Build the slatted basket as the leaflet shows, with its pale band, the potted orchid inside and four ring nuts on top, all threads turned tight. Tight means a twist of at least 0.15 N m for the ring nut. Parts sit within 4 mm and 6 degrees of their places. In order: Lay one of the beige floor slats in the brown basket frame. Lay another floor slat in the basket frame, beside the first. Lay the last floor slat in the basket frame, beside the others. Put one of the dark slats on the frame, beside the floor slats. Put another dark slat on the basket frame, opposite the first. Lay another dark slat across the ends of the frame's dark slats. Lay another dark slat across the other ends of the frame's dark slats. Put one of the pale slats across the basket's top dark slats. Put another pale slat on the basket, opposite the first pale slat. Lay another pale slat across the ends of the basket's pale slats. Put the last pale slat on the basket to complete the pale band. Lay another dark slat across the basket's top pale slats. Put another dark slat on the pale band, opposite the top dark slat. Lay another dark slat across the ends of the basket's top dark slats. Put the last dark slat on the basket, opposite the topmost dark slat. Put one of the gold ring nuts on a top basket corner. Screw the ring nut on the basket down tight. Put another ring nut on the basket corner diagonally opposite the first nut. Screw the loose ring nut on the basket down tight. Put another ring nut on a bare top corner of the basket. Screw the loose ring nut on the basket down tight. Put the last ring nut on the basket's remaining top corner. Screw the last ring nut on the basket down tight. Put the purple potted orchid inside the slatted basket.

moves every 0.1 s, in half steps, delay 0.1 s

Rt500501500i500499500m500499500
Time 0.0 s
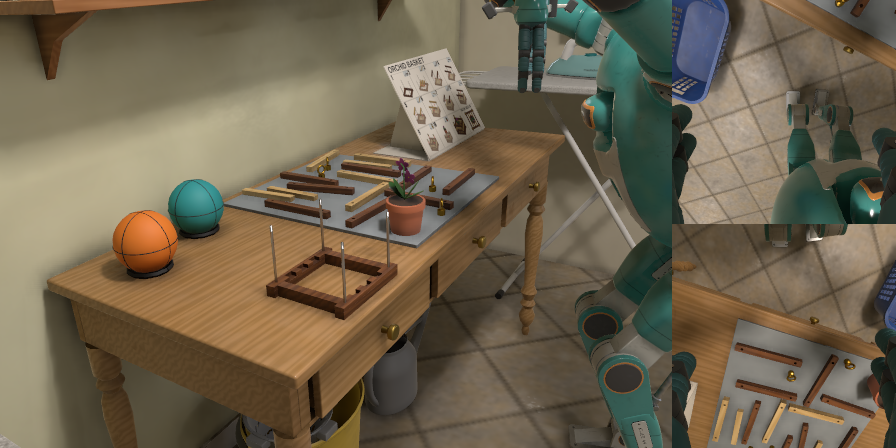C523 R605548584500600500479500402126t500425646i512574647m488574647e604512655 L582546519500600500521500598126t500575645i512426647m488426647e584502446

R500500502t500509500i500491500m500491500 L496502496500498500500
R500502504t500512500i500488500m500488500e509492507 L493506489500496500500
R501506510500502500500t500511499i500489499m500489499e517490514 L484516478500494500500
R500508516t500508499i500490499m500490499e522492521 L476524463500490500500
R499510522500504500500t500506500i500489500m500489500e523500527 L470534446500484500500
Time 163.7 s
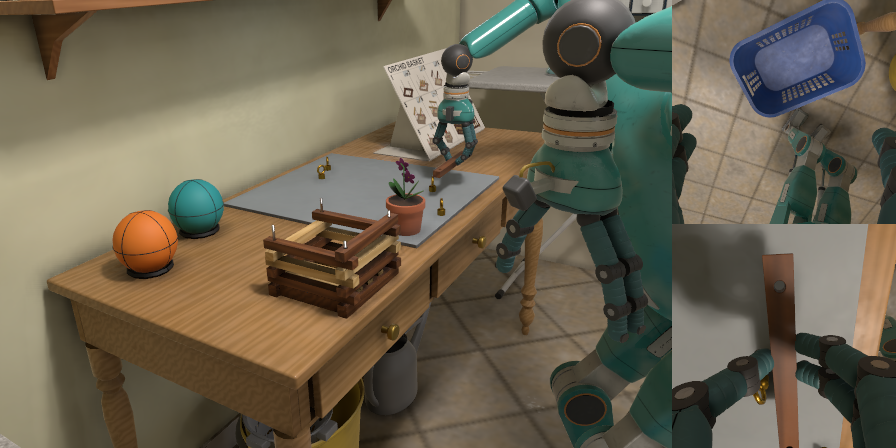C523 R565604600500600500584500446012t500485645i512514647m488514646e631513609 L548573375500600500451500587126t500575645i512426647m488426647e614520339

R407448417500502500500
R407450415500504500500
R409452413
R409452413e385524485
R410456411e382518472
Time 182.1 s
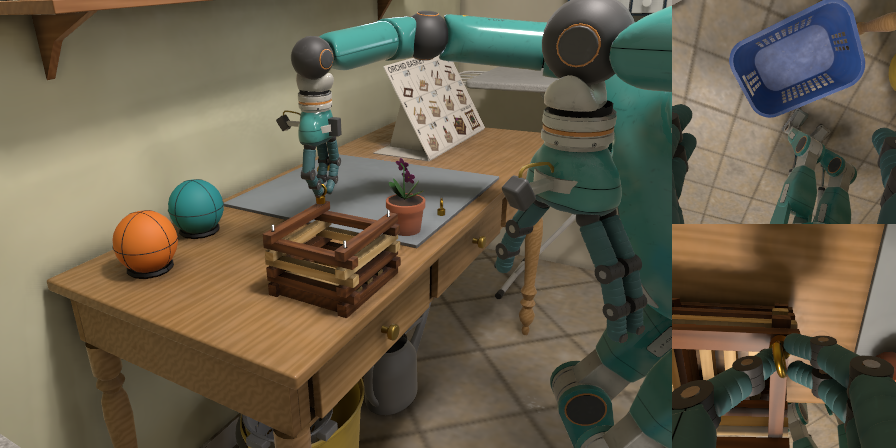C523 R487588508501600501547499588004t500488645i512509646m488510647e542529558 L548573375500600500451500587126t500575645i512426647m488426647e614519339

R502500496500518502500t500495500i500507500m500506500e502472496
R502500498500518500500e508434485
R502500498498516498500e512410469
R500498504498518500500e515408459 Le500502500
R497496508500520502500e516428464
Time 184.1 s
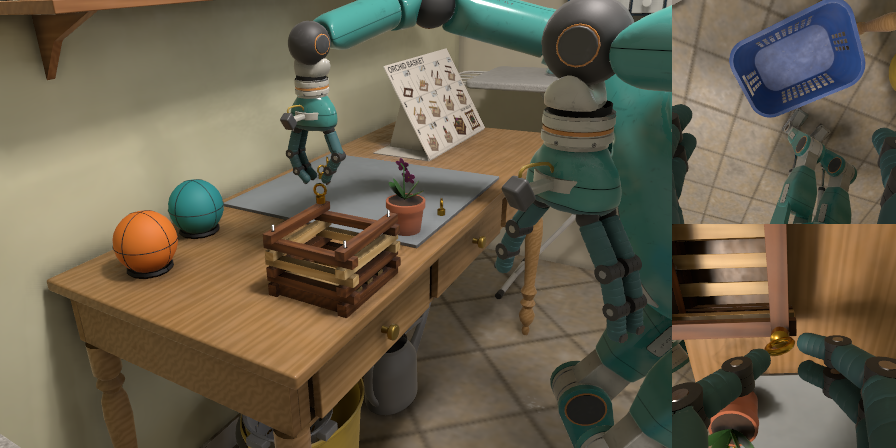C523 R486582508500600500410500543019t500481645i512518646m488518647e544514553 L548573375500600500451500587126t500575645i512426647m488426647e614519339

R502500496500380498500e496510502
R502500496500380498500
R504500496500380498500
R506502499500380498500e499510508
R504500500500380498500
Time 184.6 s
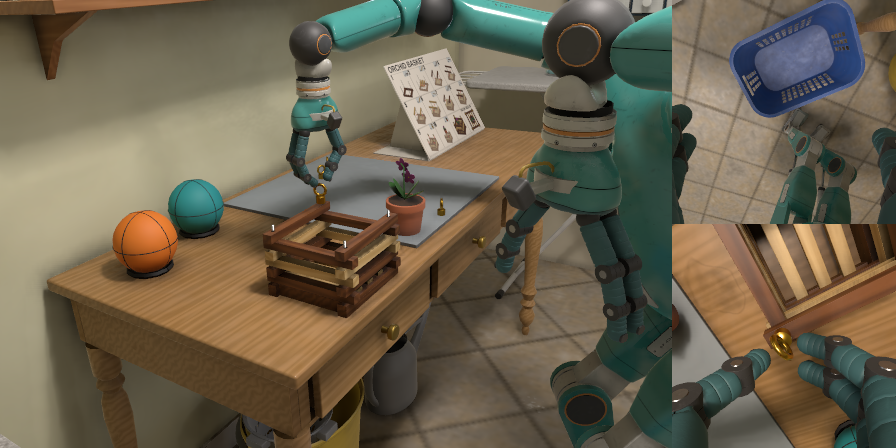C523 R486582507500600500422500438019t500481645i512518646m488518647e543518554 L548573375500600500451500587126t500575645i512426647m488426647e614519339

R504500500500380498500
R504500502500380498500e499512508
R502500504500380498500
R500500504500380498500e500506504
R501502506500380498500
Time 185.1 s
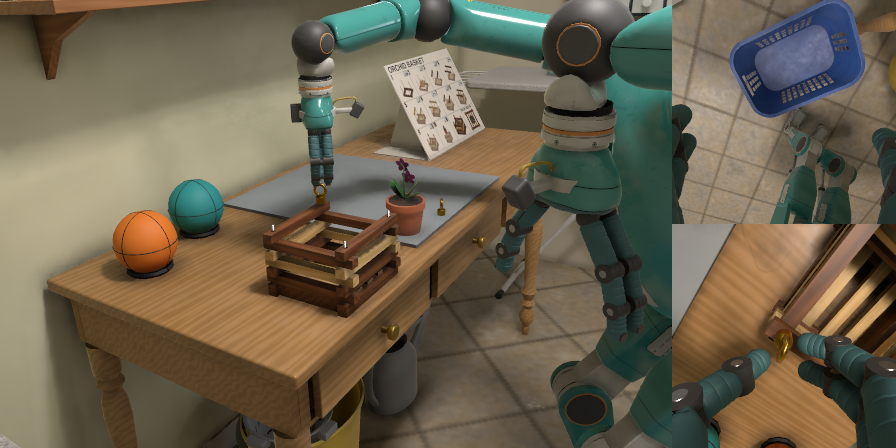C523 R487582507500600500522500402019t500481645i512518646m488518647e543520556 L548573375500600500451500587126t500575645i512426647m488426647e614519339

R499498506500378498500
R497498506500378498500e500510504
R496502502500380498500
R494500501500380500500e498508500
R494500501500380500500
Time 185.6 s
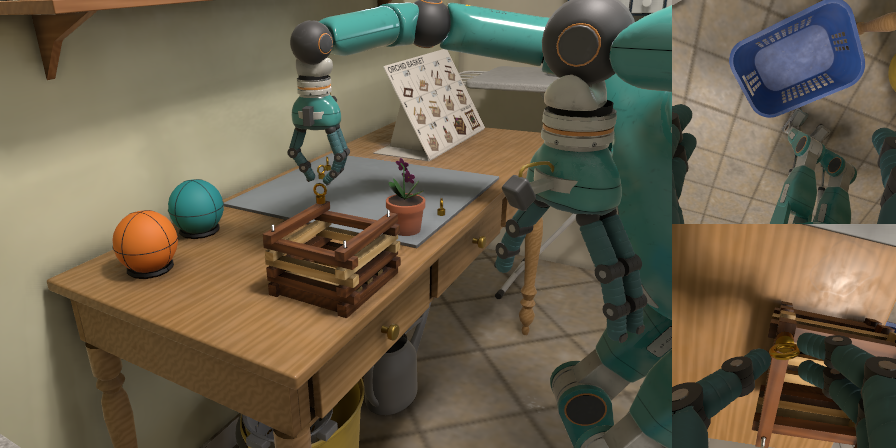C523 R487582509500600500597500478019t500481645i512518646m488518647e543523558 L548573375500600500451500587126t500575645i512426647m488426647e614519339

R496500502500398498500
R498502500500444498500
R498500500
R500500500500498500500
hold
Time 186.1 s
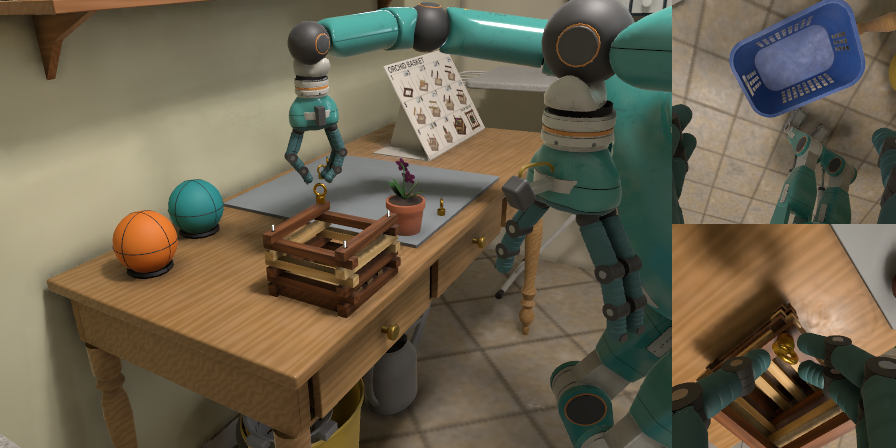C523 R486582509500600500594500535019t500481645i512518646m488518647e542525557 L548573375500600500451500587126t500575645i512426647m488426647e614519339

hold
R503500488e501490494
R506504479t500503500i500496500m500496500
R506522483t500504500m500495500
R503540494500508500500t500504500i500496500m500495500
R498532502500548502500t500504500i500496500m500495500
